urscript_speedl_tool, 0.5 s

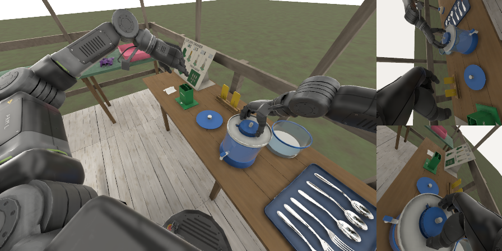R 234 372 331, 1 100 -1, -28 1 96, 81, tips 15 -1 124, 21 94 125, 4 95 125, -12 95 122, -28 94 107. L -49 245 517, 27 80 54, -90 0 44, 45, tips 15 -6 125, 15 -87 126, 6 -44 74, -10 -41 65, -22 -39 60. Base. Head 24 45. Camera 576, -2 75 67, 100 2 0

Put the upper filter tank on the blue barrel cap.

speedl(in_tool([-0.001, 0.001, -0.043, 0.01, -0.01, -0.90]), a=5) # right
rq_move(40) # right
set_thumb([0.000, 0.000, 0.000]) # right
set_index([0.000, 0.000, 0.000]) # right
set_middle([0.000, 0.000, 0.000]) # right
set_ring([0.000, 0.000, 0.000]) # right
set_little([0.000, 0.000, 0.000]) # right
speedl(in_tool([0.000, 0.000, 0.001, 0.00, 0.00, 0.00]), a=5) # left
rq_move(137) # left
set_thumb([0.000, 0.000, 0.000]) # left
set_index([0.000, 0.000, 0.000]) # left
set_middle([0.000, 0.000, 0.000]) # left
set_ring([0.000, 0.000, 0.000]) # left
set_little([0.000, 0.000, 0.000]) # left
set_base([0.000, 0.000, 0.000])
set_head([0.00, 0.00])
